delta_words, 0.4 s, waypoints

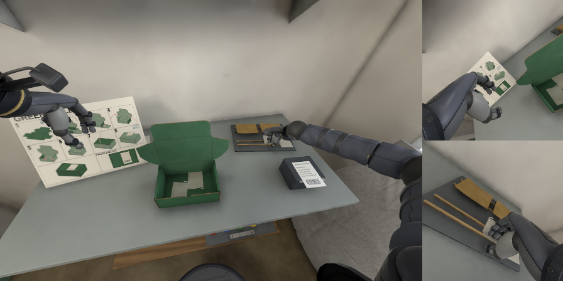R 306 561 543, 0 100 6, 2 -6 100, 18, tips 15 29 124, 21 62 125, 4 63 125, -12 60 122, -27 63 109. L -309 252 270, 0 100 0, 16 0 -99, 40, tips 15 -19 124, 24 -74 125, 6 -74 125, -10 -40 66, -21 -39 60. Base. Camera 1427, 0 70 71, 100 0 0

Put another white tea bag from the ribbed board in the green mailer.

R up 2 away 4 tipnear 10 close 13t500506500i500493500m500493500r500492500l500493500 L right 0 open 1t500500500i500500500m500501500l500500500 B500500500
